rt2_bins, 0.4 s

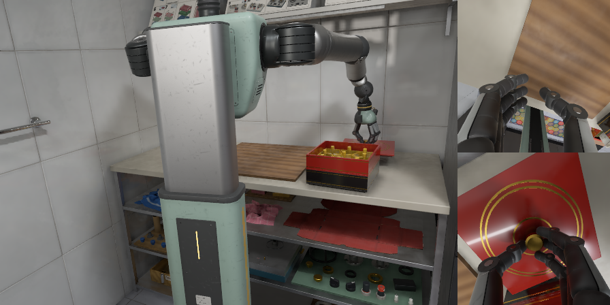R 663 -475 91, 3 -8 -100, -49 -87 6, 23, tips 0 -19 144, 23 13 147, 0 21 147, -23 7 144. L 565 168 196, 1 0 -100, 16 -99 0, 19, tips 0 19 145, 23 -18 146, 0 -18 146, -23 -18 147. Base. Camera -912 -361 495, 91 31 -27, 30 -95 -7

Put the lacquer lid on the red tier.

0 125 131 186 127 129 126 240 128 128 128 128 127 128 128 128 128 128 128 128 128 128 128 128 128 128 217 128 128 128 128 128 128 128 128 128 128 128 128 128 128 128
